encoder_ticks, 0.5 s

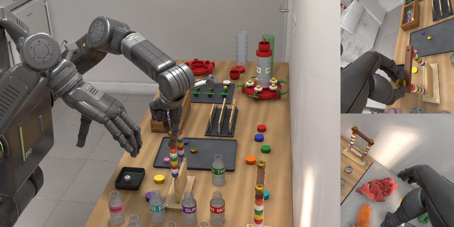R joints 134 58 -78 98 -87 103 -140, 437 -303 431, 0 0 -100, 100 0 0, 96, tips 15 -12 123, 21 106 124, 4 106 125, -13 107 122, -28 104 102. L joints 135 -8 -136 59 140 -113 161, 486 64 261, -1 0 -100, 50 -87 0, 14, tips 15 -31 124, 24 -59 125, 6 -60 125, -10 -43 56, -22 -42 51. Torso joints 233. Base. Camera 745 -1080 914, -20 87 -46, 98 20 -5
3570,2711,1166,3167,1053,3224,459,96,15,-12,123,21,106,124,4,106,125,-13,107,122,-28,104,102,3583,1956,499,2719,3639,759,3879,14,15,-31,124,24,-59,125,6,-60,125,-10,-43,56,-22,-42,51,233,0,0,2048

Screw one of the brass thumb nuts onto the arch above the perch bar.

3568,2712,1166,3169,1053,3222,460,96,15,-12,123,21,106,124,4,106,125,-13,107,122,-28,104,102,3548,1981,551,2739,3591,760,3920,1,16,-44,120,22,-53,123,6,-53,122,-11,-43,55,-22,-42,51,234,0,0,2048
